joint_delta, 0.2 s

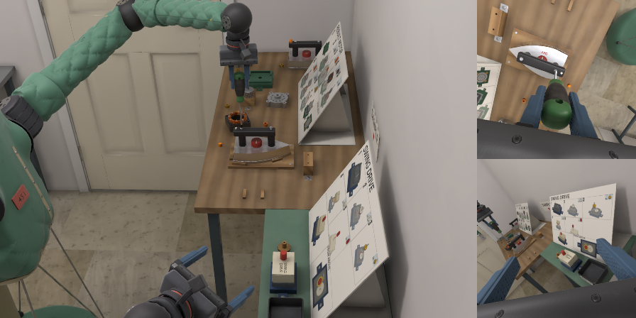R joints 29 56 13 110 -74 70 -8, 709 -487 317, 61 76 -22, 71 -65 -27, 110. L joints 116 52 -97 98 -70 100 -41, 762 302 283, -1 -4 -100, -100 -2 1, 31. Torso joints 505. Base. Camera 757 -1247 1151, -1 80 -60, 100 -3 -5

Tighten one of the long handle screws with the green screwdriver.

R501500499500500500500500 L495501505502498498410490 T499 B500500500
